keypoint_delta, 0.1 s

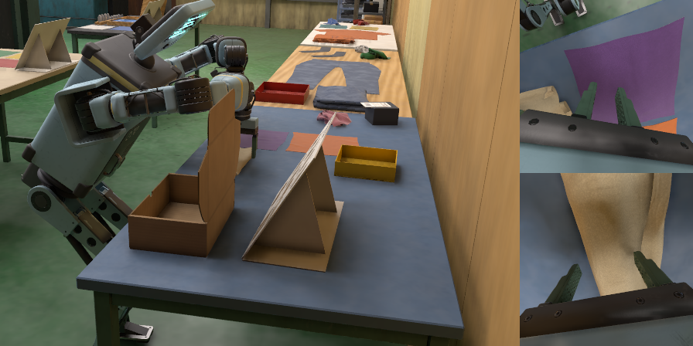R -45 627 1913, 0 100 -1, -97 0 22, 84. L -78 556 2179, 0 100 0, 65 0 76, 31. Base. Camera 662, 1 34 94, 100 -3 0

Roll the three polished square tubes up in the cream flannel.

R497503501500500498500500499 L500500500 B500500500
